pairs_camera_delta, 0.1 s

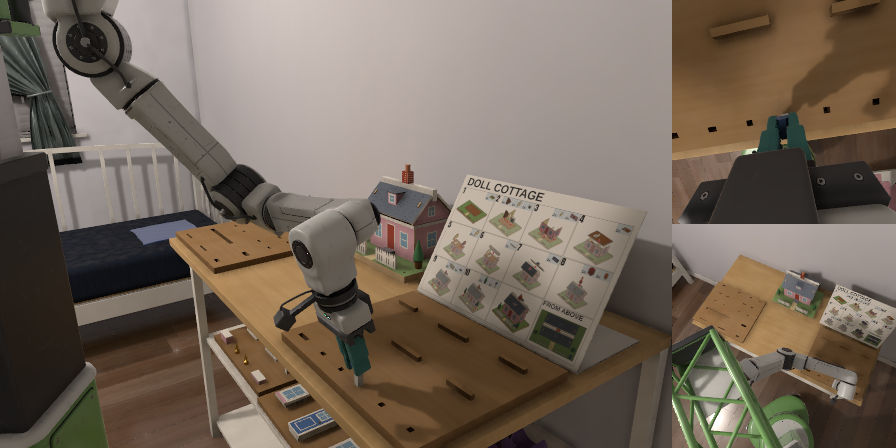R 34 223 823, 25 88 41, 52 23 -82, 13. Base. Camera 1314, -3 -96 -29

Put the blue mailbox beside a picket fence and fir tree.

position x=-1 y=-4 z=-1 rotation rx=-0.1 ry=+0.0 rz=+0.0 grip=-13
